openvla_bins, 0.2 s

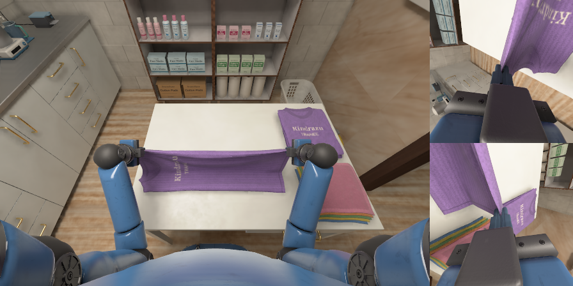R 310 31 746, 0 -3 100, 0 -100 -3, 5. L -306 33 746, 0 -3 100, 1 100 3, 5. Base. Head 0 55. Camera 1621, 0 -57 -82

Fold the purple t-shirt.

128 123 145 116 129 127 17 127 124 145 115 128 128 9 128 128 128 128 128
